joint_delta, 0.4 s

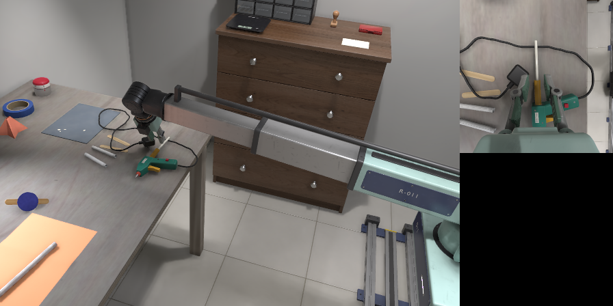R joints 4 93 246 252 -27 -91 -95, 1002 -175 68, -1 -45 -89, -100 1 0, 28. Torso joints 478. Base. Camera 461 879 855, 21 -79 -58, -95 -30 6

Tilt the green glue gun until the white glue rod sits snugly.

R449457499499319510566500 B500500500
